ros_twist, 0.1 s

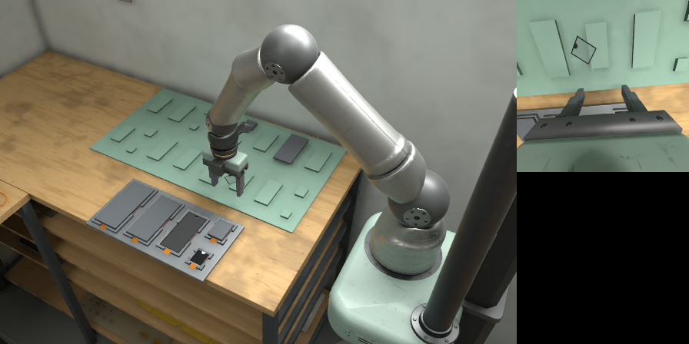R 521 -41 59, 0 0 -100, -100 1 0, 69. Base. Camera -19 728 990, 36 -63 -69, -87 -49 -1

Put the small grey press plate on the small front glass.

twist: {linear: {x: -0.060, y: -0.254, z: 0.004}, angular: {x: 0.00, y: 0.00, z: 0.00}}
gripper: {position: 0.069}
cmd_vel: {linear: {x: 0.000, y: 0.000}, angular: {z: 0.00}}
